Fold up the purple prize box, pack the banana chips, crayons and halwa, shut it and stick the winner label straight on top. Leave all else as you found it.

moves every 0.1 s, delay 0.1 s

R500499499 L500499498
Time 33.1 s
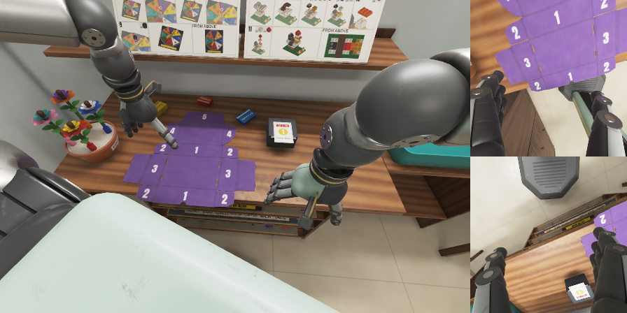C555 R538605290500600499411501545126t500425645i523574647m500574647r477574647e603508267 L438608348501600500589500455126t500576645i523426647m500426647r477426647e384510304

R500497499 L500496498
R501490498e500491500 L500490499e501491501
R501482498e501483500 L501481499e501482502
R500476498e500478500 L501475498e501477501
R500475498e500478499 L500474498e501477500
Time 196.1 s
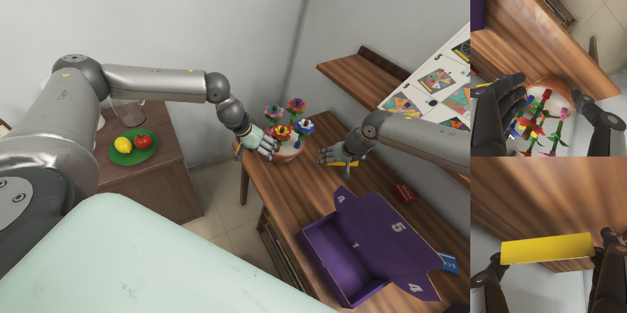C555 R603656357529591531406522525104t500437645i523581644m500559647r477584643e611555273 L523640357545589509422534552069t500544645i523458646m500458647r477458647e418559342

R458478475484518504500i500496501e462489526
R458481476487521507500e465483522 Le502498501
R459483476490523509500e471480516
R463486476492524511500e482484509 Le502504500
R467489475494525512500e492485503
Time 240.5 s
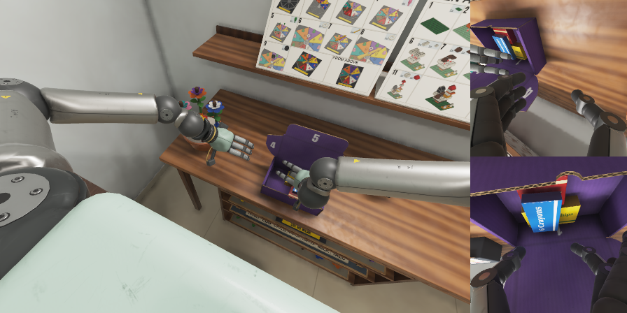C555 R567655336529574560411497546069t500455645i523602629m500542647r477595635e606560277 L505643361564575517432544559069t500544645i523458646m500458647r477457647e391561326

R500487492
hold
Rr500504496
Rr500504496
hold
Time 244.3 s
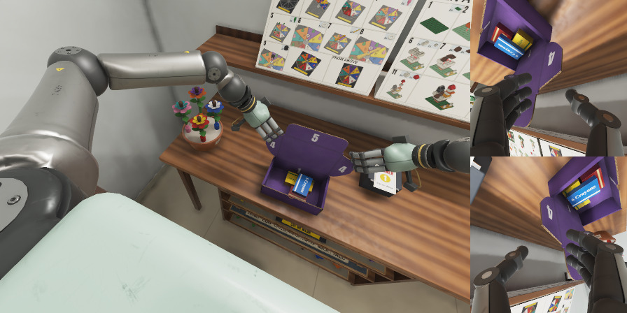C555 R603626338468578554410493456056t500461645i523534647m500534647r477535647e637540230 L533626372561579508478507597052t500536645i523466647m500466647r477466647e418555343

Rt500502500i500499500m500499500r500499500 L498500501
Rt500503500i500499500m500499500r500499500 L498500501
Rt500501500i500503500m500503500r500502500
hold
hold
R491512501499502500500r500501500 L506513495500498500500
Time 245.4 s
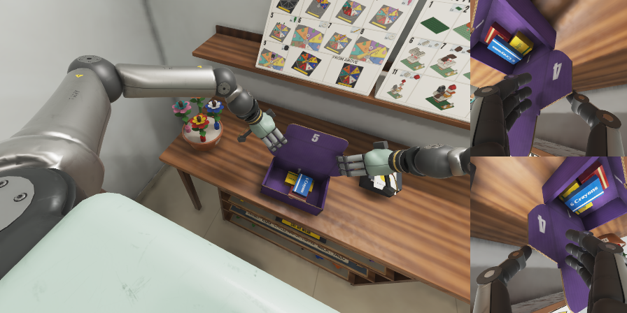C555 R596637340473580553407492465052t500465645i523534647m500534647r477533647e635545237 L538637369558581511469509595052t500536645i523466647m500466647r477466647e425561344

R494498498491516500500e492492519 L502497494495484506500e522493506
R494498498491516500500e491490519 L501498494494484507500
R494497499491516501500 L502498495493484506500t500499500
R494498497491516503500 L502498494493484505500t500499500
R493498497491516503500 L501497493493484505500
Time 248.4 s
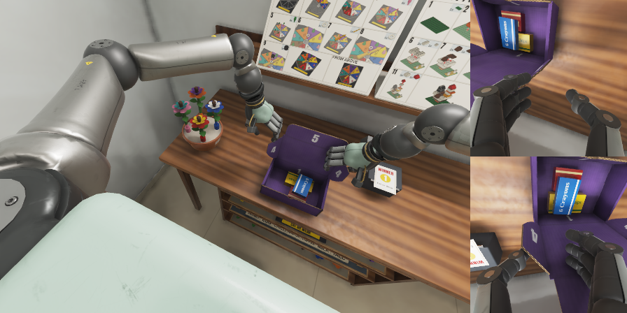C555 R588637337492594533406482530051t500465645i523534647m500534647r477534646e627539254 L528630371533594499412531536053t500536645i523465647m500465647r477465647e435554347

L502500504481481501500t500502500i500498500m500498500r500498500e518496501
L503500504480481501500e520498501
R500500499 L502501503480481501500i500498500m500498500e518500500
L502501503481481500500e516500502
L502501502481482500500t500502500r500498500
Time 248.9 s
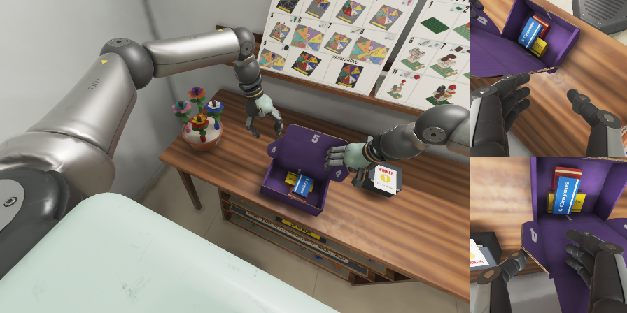C555 R588637337492594533406482530052t500464645i523534647m500534647r477534646e627539253 L529630373537590476407535489057t500538645i523464647m500464647r477464647e443553348

L503501501481482500500i500499500m500499500e517505501
L505503501484485501500t500502500i500498500m500498500r500498500
L508503501490491502500e523499499
Rt500501500 L515506497498500503500t500504500i500496500m500496500r500497500e531495499
L521508494506509503500t500502500i500499500m500499500r500499500
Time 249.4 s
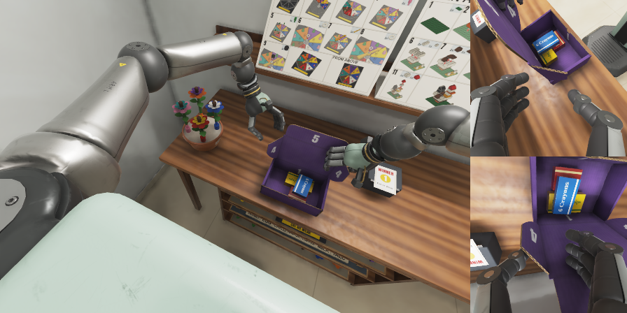C555 R588637337492594533406482530052t500464645i523534647m500534647r477534646e627540253 L533632375544581461415524454060t500540645i523462646m500462646r477462647e454554347

L525510490510514504500t500505500i500496500m500496500r500496500
L523509490510513504500i500496500m500496500r500496500
L513505493506508503500
hold
L498499499
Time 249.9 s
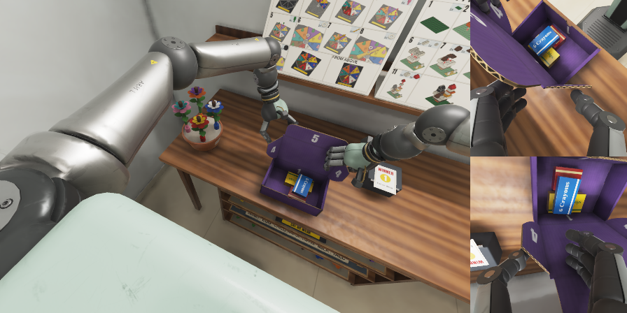C555 R587637337492594533406482530051t500465645i523534647m500534647r477534646e626539253 L543637372532588465406523473069t500544645i523457647m500457647r477458647e467552346

hold
hold
hold
L500499497
L499499496
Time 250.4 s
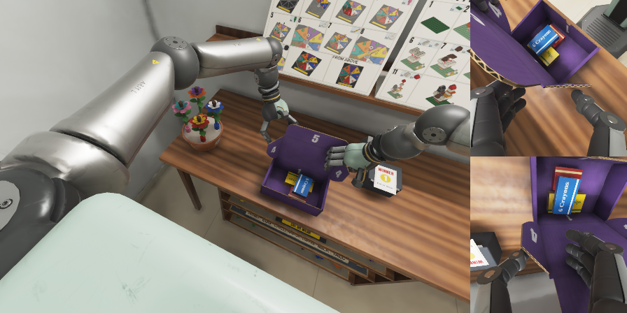C555 R588637337492594533406482530051t500465645i523534647m500534647r477534646e627539253 L543637372532588465406523474070t500545645i523457646m500457646r477457647e468552345

hold
hold
hold
R496499500497505503500 L500501492499493500500t500499500i500501500m500501500
R492498500494511506500 L501502487497486500500t500495500i500503500m500503500r500503500
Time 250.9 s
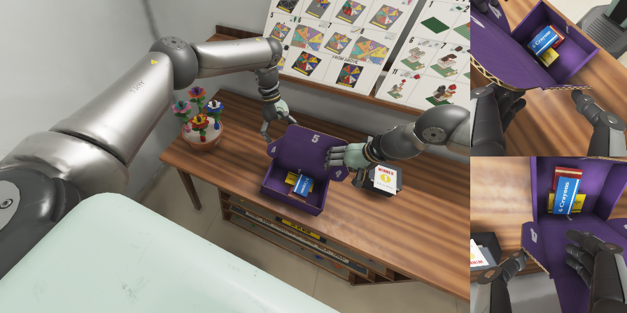C555 R588637337492594533406482530051t500465645i523534647m500534647r477534646e627539253 L543637371532588465406523474070t500545645i523457646m500457646r477457647e467552346

R489498500494513506500 L500502487496483499500t500486499i500507500m500507500r500507500
R489499500494512506500 L501501488495483498500t500482497i500510499m500510499r500510499
R486499502495511506500r500500501 L503500489494483497500t500475494i500514498m500514498r500514498
R484499503498509504500t500498500i500502500m500502500r500502501 L505500490494485497500t500480495i500513498m500513498r500513498
R487500497507500502500t500498500r500503501 L502502488497491496500t500509502i500499501m500497501r500498501
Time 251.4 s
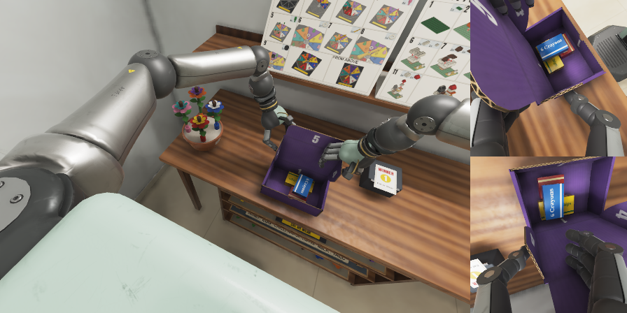C555 R583637337488596525418476551052t500464645i523534647m500534647r477533646e624541258 L545638365543585469419521446046t500530643i523465646m500466646r477466646e452560347

R490501491515492500500 L499503486499499496500t500516503i500496501r500493501
R493502487520489499500t500497499i500504500m500504500r500507500 L498504485502503496500t500520503i500494501
R494502486520487499500t500499499i500502500m500502500r500503499e520512464 L498505487504505496500t500511502i500500501m500500501r500499500
R494503485518485499500t500496499i500505500m500505500r500505499 L496506488504506497500t500509501i500499501m500499500r500499500
R493504487514483498500t500498500i500503500m500502500r500501500 L495506489504506497500t500503500m500501500
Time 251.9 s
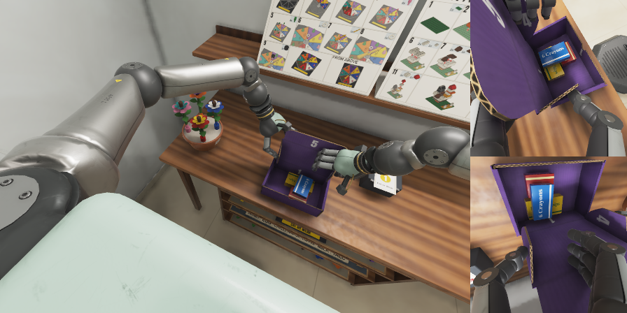C555 R577638334482585549411464530061t500458645i523537646m500537647r477538647e633547242 L544640360550581471422527443059t500541645i523462647m500465647r477465646e442566346

R493506486510480496500t500495500i500506500m500505500r500505500 L495507488505506497500t500493499i500502499m500502499r500502500
R493507484507478495500t500498500i500503500m500503500r500502500 L495508489505505496500t500484498i500507499m500505499r500505500e489503498
R494508483506477495500t500495500i500505500m500506500r500505500 L495509489504505496500t500476495i500513498m500509498r500510498
R494511482506476494500t500498500i500502500m500503500r500502500 L495509488504505496500t500477495i500516498m500509498r500510498
R494513481506476494500t500495501i500505500m500505500r500505500 L496510489505505496500t500490498i500511499m500504500r500504499
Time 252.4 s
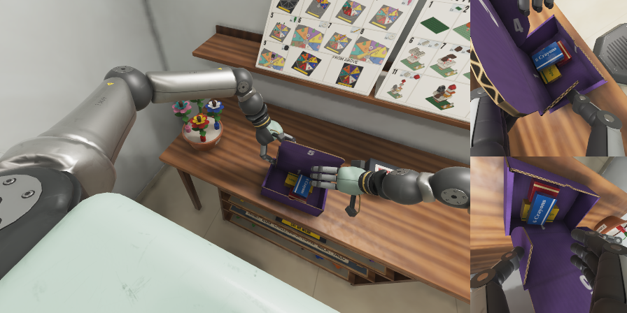C555 R574641326470579553405469492071t500453644i523542647m500542647r477542647e637551233 L542643355553580472420536453047t500534644i523460647m500469646r477469646e437567346

R495515479507475493500t500498501i500502500m500502500r500502500e502504492 L496510489505506497500t500496500i500513499m500505500r500504500
R497517480508476492500t500495501i500505500m500505500r500505500e501503495 L496511491505506498500t500500501m500503501r500502501
R498519481508476491500t500499500i500502500m500502500r500502500 L496512492505506498500t500501501i500509500m500501501r500501501
R499520483508476491500t500497500i500505500m500505500r500505500 L496512492505506498500t500502501i500506500m500498501r500499501
R501521485508477491500t500498500e500513496 L497512493505506498500t500502501i500504500r500498501
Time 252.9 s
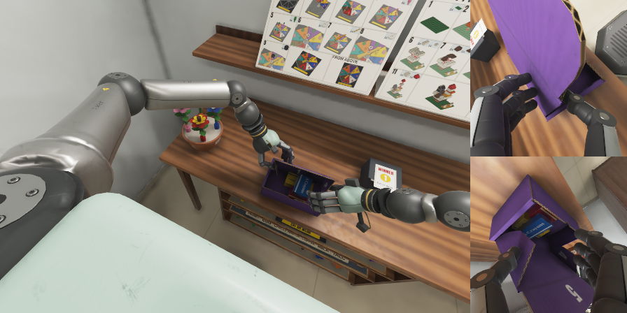C555 R571650315457578546418488444084t500446645i523547647m500548647r477547647e638553228 L540649350555579474418545466035t500528644i523468646m500475646r477476646e432571344

R502523486508478491500 L497513494505506499500t500502501
R503522488508480492500 L498512494504506499500r500498500
R502513493505488495500t500501500 L499507496503504499500t500501500
R500504498t500502500 Li500502500m500499500
R499500499500499499500t500503500 Lr500499500
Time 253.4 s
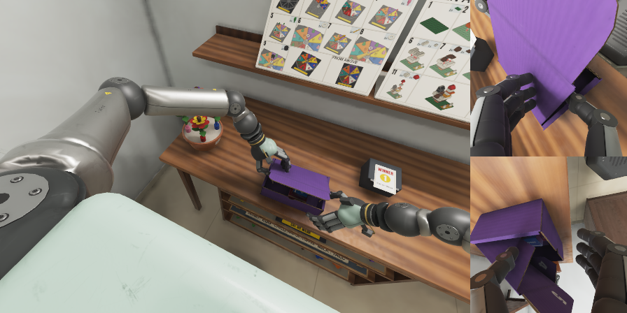C555 R573660309453578542439506421089t500444645i523551647m500551647r477550647e638558227 L539655347555580474416550477040t500531645i523469646m500473646r477474646e432572344

Rt500503500
R498499500t500504500
R499499500 Lt500499500i500501500
R503498502500499500500 L499500500503503502500
R509497504500498499500t500503500m500499500 L497500500506506504500t500501500i500499500
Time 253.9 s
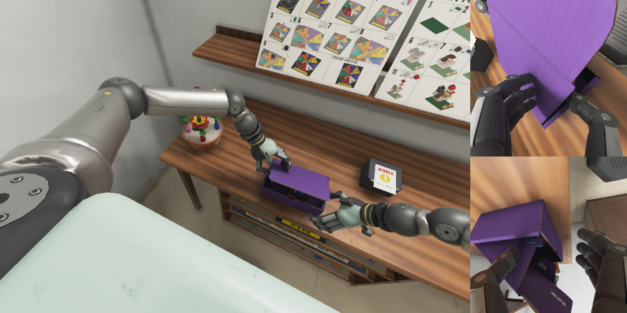C555 R573660309454578542439506421087t500446645i523551647m500551647r477550647e638558227 L539655347554580474416550477042t500532645i523469647m500473646r477473646e432572344

R513496506500498498500 L497500500507508506500m500499500r500499500
R514496506500497497500i500499500r500499500 L497501499508509506500
R513497505500497497500 L497501499508509506500
R513497505501498497500 L496501499508509506500t500501500i500502500m500498500r500498500
R513496505501498498500 L496502500509512507500t500505500i500500499m500494500r500494500
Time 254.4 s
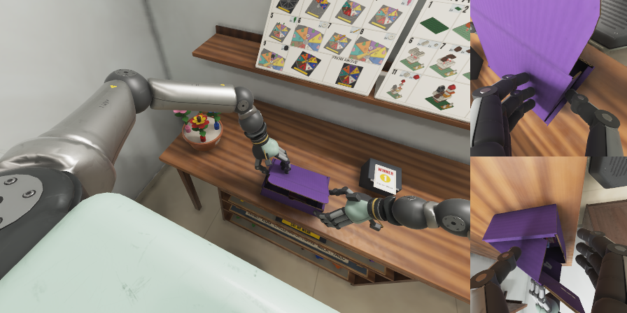C555 R579659312455580540443508418084t500448645i523550647m500550647r477550647e638556228 L538655347543587478410544495045t500535645i523463647m500472646r477472646e438568345

R513497504500498498500 L497504500509514509500t500501500i500503499m500496500r500496500
R513497505500498497500 L500506500510517511500t500504500i500501499m500494500r500493500
R513497506500498497500i500499500r500499500 L502508502512519512500t500501500i500504500r500496500e544485502
R513496505500498498500t500503500m500499500 L504510502512520513500t500505500i500501500m500494500r500493500
R513496505501498498500t500505500i500497500m500498500r500497500 L506510504513521513500t500502500i500503500m500497500r500498500
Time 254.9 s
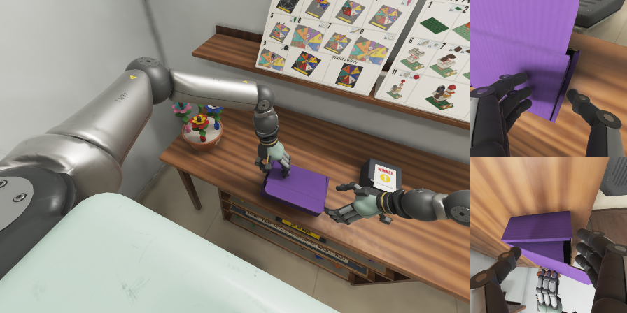C555 R588658315457582538447511416084t500448645i523550647m500550647r477550647e638553229 L537658349520597487408523532055t500538645i523460646m500465646r477465646e458560347

R510492505500498497500t500504500i500498500r500498500 L510500510511522506500t500505500i500499500m500495500r500495500
R506487506499499496500t500500501i500500501m500500499r500501500 L514486519506523495500t500502500i500501500m500498500r500498500
R504483507499500496500t500495500i500504500m500503500r500504500 L516478523503524489500t500505499i500496500m500495500r500495500
R503483507499500496500t500497500i500502500m500501500r500502500e499488507 L516477525503525488500t500502499i500497500m500499500r500499500
R504484506500500497500t500495500i500504500m500504500r500504500e498488506 L518483523504524489500t500504500i500494500m500496500r500496500
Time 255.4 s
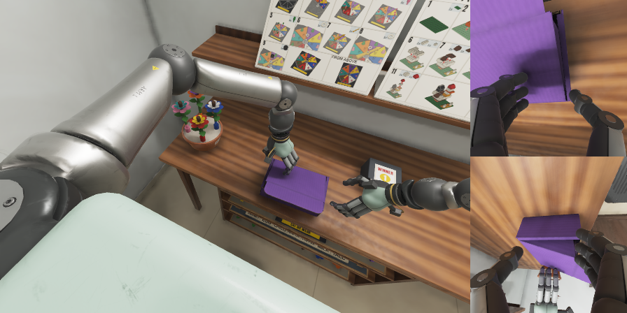C555 R593652319461584537449514415083t500449645i523550647m500550646r477550647e637549230 L545654357518598494431517570065t500542645i523459646m500460646r477460646e464554346

R506484506500500497500t500499500i500501500m500501500r500501500 L521490521505525490500t500500501i500499500m500499500r500499500
R506484505499500497500t500496500i500503500m500504500r500504500 L523497520507525491500i500501500
R505483506499500496500t500499500i500500499m500501500r500500499 L523501520509525492500t500499500i500501500m500501500r500501500
R505484506499500496500t500496500i500503500m500503500r500503500 L523505519509524492500t500498499i500504500m500502500r500502500e524502494
R504484506499500497500t500499500i500501500m500499500r500501500 L523505519509524492500t500496499i500502500
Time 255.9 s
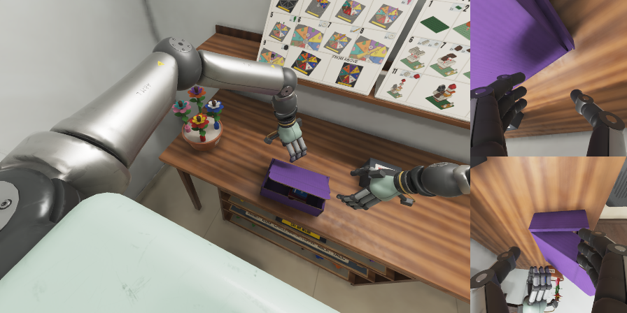C555 R596644322466587536450516415089t500446645i523552647m500553647r477553647e636543232 L556651368530595493469516594067t500543645i523457646m500458646r477459646e470552345

R505484506499500497500t500496500i500504500m500503500r500504500 L521506517509525492500t500499500i500501500m500501500r500501500
R505484506499500496500t500499500i500501500m500501500r500500501 L518510513509525492500t500498500i500503500m500502500r500502500
R505483507499500496500t500496500i500503500m500504500r500503500 L514514508511524494500t500494500i500504500m500504500r500504500
R504483506499500497500t500499500i500500499m500501500r500499500 L510519503512523495500t500499500i500501500m500501500r500501500
R504483506500500497500t500496500i500503500m500504500r500503500 L505522497511520496500i500501500m500501500r500501500
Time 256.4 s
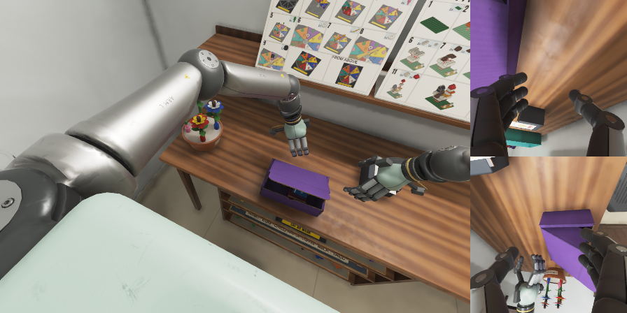C555 R599636325471589534451517414093t500444645i523555647m500555647r477555647e635538234 L568656376539592493516500599062t500540645i523461646m500461646r477461646e481556341

R504484506499500496500t500499500i500501500m500501500r500501500 L501521493509515497500t500501500
R504484506499500496500t500496500i500504500m500504500r500504500 L498520490505509498500
R504484506499500497500t500494500i500506500m500506500r500507500 L495517490502503499500
R503489504500500498500t500491500i500508500m500508500r500509500 L495511492
R500495501500500499500
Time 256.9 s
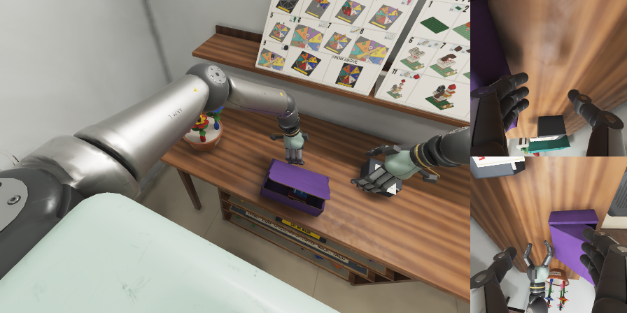C555 R603628329477591533452519414102t500440645i523559647m500559647r477559647e634533236 L569668373542591495539487591060t500539645i523461646m500462646r477462646e482562339

hold
hold
hold
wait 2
R498499500 L498498500
hold
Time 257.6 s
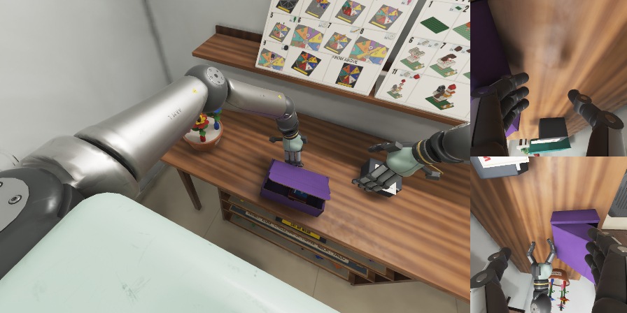C555 R603627329477592533452519414115t500432645i523565647m500565647r477566647e633533236 L569669373542591495539487591060t500539645i523462646m500462646r477462646e482563340

R498499500
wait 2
R495506499500507503500t500504500i500497500m500498500r500498500
R491513499499514506500t500507500i500494500m500494500r500495500 L498499499
R490517498499516507500t500510500i500491500m500491500r500491500
R490516499499516507500t500510500i500489500m500490500r500490500
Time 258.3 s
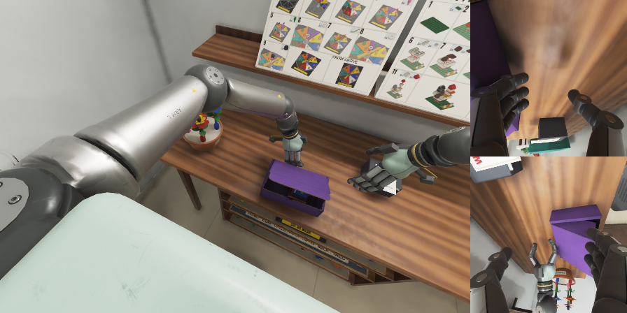C555 R601630330477591535443516419110t500435645i523562647m500563647r477564647e634535236 L568669373542591495539487591060t500539645i523462646m500462646r477462646e482563340

R490516499499516508500t500508500i500489500m500489500r500489500e502512500
R490516499499516508500t500506500i500488500m500489500r500489500
R490516498499515507500t500505500i500488500m500489500r500489500
R490515499500516507500t500506500i500488500m500489500r500489500
R490516499500516508500t500508500i500489500m500488500r500489500
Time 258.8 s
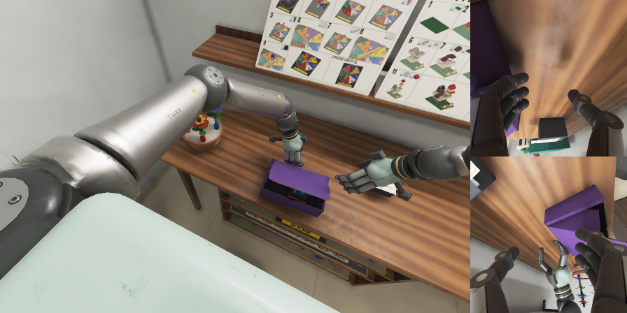C555 R596640329475588541418504442082t500446645i523544647m500546647r477546647e635544235 L568669373542591495539487591060t500539645i523462646m500462646r477462646e482563340

R490516498499516508500t500509500i500495500m500495500r500490500
R490515499499515507500t500510500i500496500m500495500r500495500
R490516499499515507500t500510500m500497500r500496500
R490516499499516508500t500509500i500498500
R490515499500516508500t500505499i500495499m500495499r500495499
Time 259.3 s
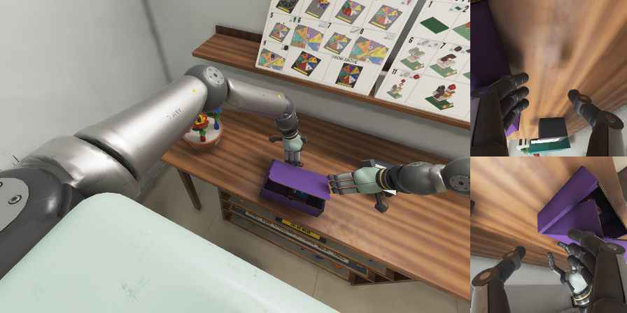C555 R592649329476586546406491467063t500457645i523536647m500537647r477537647e636551235 L568669373542591495539487591060t500539645i523462646m500462646r477462646e482563340

R489516498500516507500t500514498i500492499m500490499r500491499e498514503
R489516499499515507500t500519496i500490499m500488498r500489498e497512506
R489517499499515507500t500501500i500504501m500503501r500503500
R489517499499516507500i500508501m500508501
R489517498499516508500i500511501m500511501
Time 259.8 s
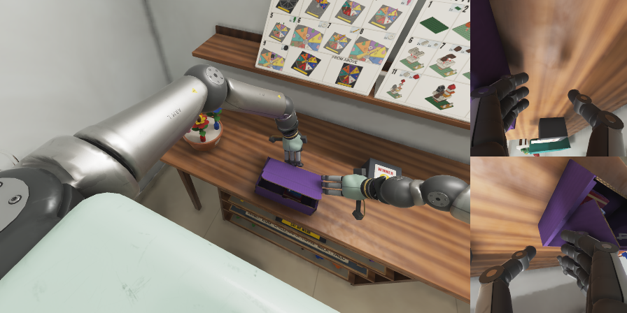C555 R587658329479583552403477496036t500473643i523527646m500527646r477527646e635559235 L568669373542591495539487591060t500539645i523462646m500462646r477462646e482563340

R490516499499516507500i500508501m500507501
R490516499499516507500i500506500m500505500
R489517499499516507500t500498500i500501500m500504500
R490520498499514507500m500500499
R491522498498511507500t500497500i500499501r500503500
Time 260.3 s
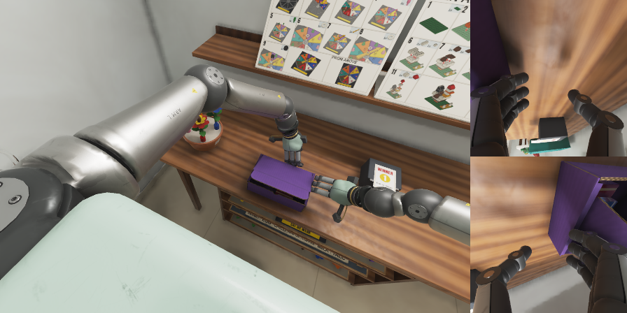C555 R582665330482580557412460528057t500464645i523540645m500539647r477535646e634569236 L568668373542591495539486591060t500539645i523462646m500462646r477462646e482563340

R496520498497505509500t500497500i500497502m500499500e497510502
R499517499498498511500t500497500i500494503m500501500r500503500
R500513499498495512500t500496500i500493503m500503500r500503500
R500509499499494513500i500490503m500502500
R500506498499494513500t500495500i500491502m500504500r500504500
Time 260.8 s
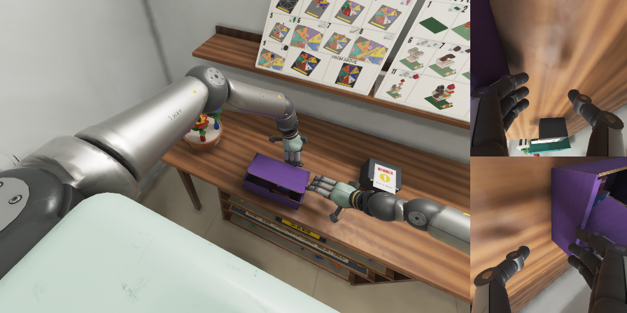C555 R581670330462574555427439531061t500460645i523547646m500539646r477538646e633573232 L568669373542591495539487591060t500539645i523462646m500462646r477462646e482563340

R501503498499494513500t500497500i500490501m500502500
R502502498500494514500t500495500i500493500m500505500r500505500
R503500499501494514500i500499499
R502499499500496509500i500504499 L500499499
Ri500505499 L501499498
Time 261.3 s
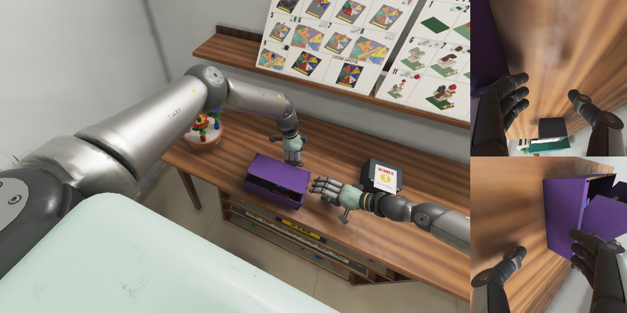C555 R582671329439562550442423525070t500456645i523539648m500543646r477543646e632577232 L568668373542591495539487591060t500539645i523462646m500462646r477462646e482563340

L501499498
L501499498
Ri500501500 L502499498
L502499498
hold
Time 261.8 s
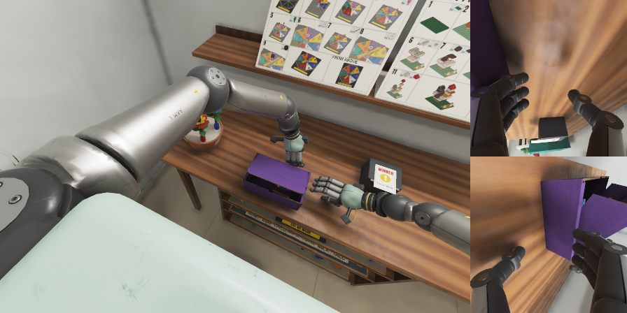C555 R582671329437560549444421525072t500454645i523544647m500544646r477544646e632577233 L570668372542591495539487591060t500539645i523462646m500462646r477462646e483563339

hold
hold
R507487498504495494500t500497500i500503500m500503500r500503500 L494499501
R514477497507489488500t500493500i500507500m500507500r500507500 L490499503
R512478500509485484500t500490500i500510500m500510500r500510500 L488499504
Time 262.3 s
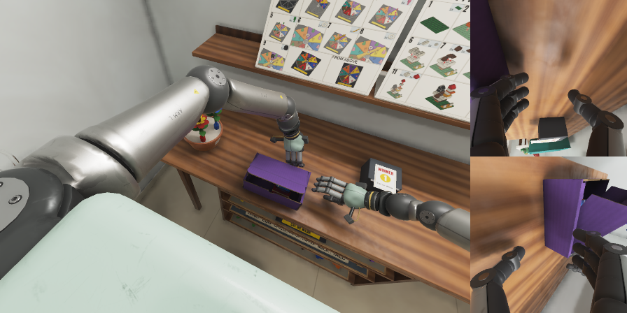C555 R584667328439562549438424518074t500453645i523545647m500546646r477545646e632575232 L569669373542591495539487591060t500539645i523462646m500462646r477462646e483563339

R504485503509483483500t500488500i500512500m500511500r500512500e501477515 L488500504500501500500
R500489506509482484500t500487500i500512500m500511500r500512500 L488500504
R499490507508482484500t500487500i500512500m500511500r500512500 L488500504
R498490507508482483500m500509500 L487499504
R497489507508482484500t500494500r500505500 L488499503
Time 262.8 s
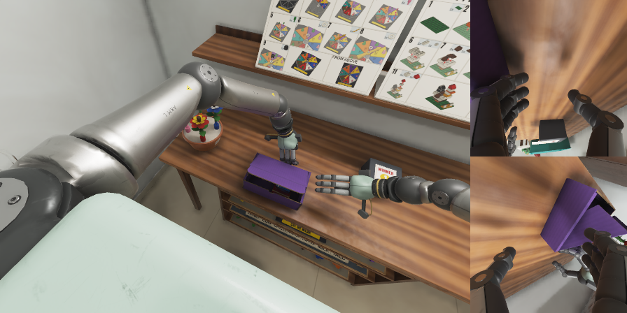C555 R587660331445573541417446483107t500437645i523562647m500562647r477562647e634563237 L563669375542591495540487591060t500539645i523462646m500462646r477462646e478562341

R497488506508481485500 L488499504
R497486506507480484500 L488500504
R497481506506480484500 L488500504500501499500
R498476504506481484500 L488500503
R499468501506482484500 L489499502500500500500e494506501
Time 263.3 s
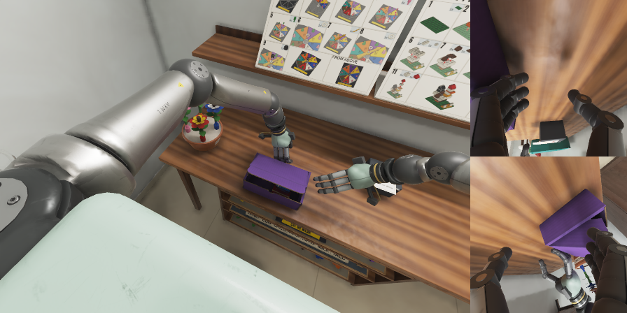C555 R586652334456584532420479444115t500433645i523565647m500565647r477565647e631549247 L557669378543590494540486590060t500539645i523462646m500462646r477462646e473561343

R499459499506482483500e496469504 L490499501e495507501
R499457499506482483500 L490499500
R498460500507483483500 L490499499
R496465502508483483500 L491499500
R495472502507484484500 L492500499
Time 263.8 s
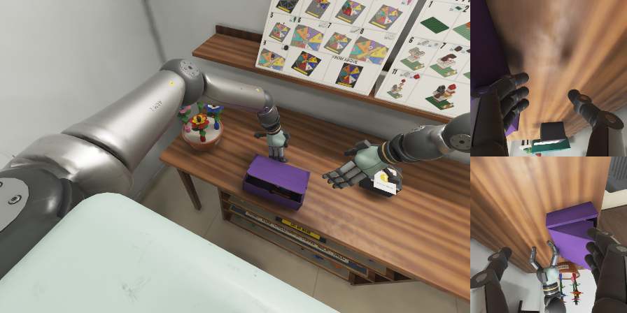C555 R587633334471591531439508421115t500433645i523565647m500565647r477565647e629534247 L553669379542590495540487591060t500539645i523462646m500462646r477462646e469562344

R496483502505489490500 L495499499
hold
hold
R500499499
L499499499
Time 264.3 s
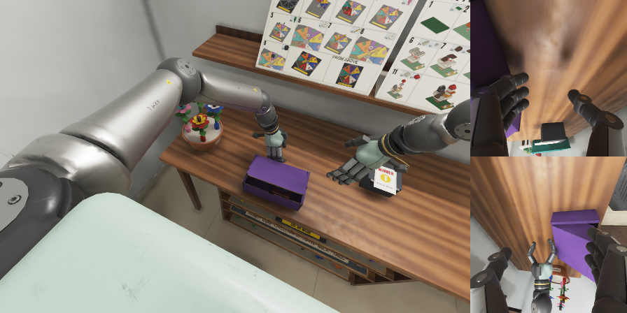C555 R586627335478592533452519415115t500433645i523565647m500565647r477565647e627528248 L551669379542590495540487591060t500539645i523462646m500462646r477462646e467562345

hold
R488497496499500499500t500498500i500503500m500503500r500503500
R469494491499499496500e488490515
R455493490499499494500t500497500i500503500e481486523
R449494492498499493500t500497500i500503500m500503500r500503500e475488531
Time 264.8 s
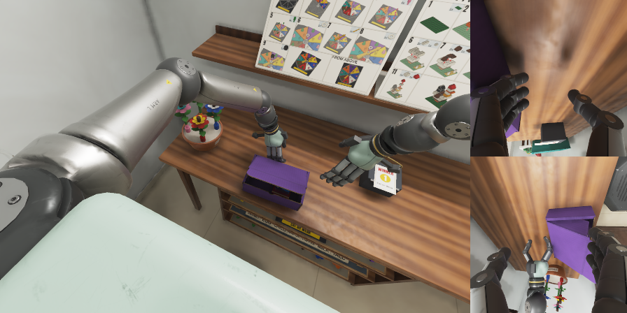C555 R575625333482593532453521414120t500431645i523568647m500568647r477568647e623524253 L551669379542590495540487591060t500539645i523462646m500462646r477462646e467562345

R449496498498500492500t500497500m500502500r500502500e467489538
R450499507497500492500t500497500i500503500m500503500r500503500e457490544
R451501513497501492500e449493546
R452501515497501492500t500498500i500502500m500502500r500502500
R453503514497501491500t500498500i500502500m500502500r500502500
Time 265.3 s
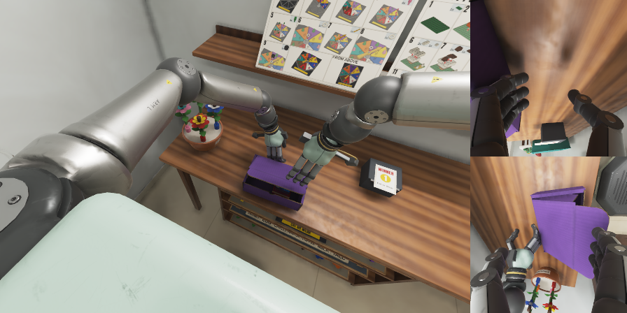C555 R551625336496596527456523413126t500427645i523572647m500572646r477572646e606519270 L551669379542590494540487591060t500539645i523462646m500462646r477462646e467562345

R455507512497501491500t500498500i500502500
R464514505499501493500
R478526494501501496500t500499500
R491534488502500499500
R497537488502500500500e495522508
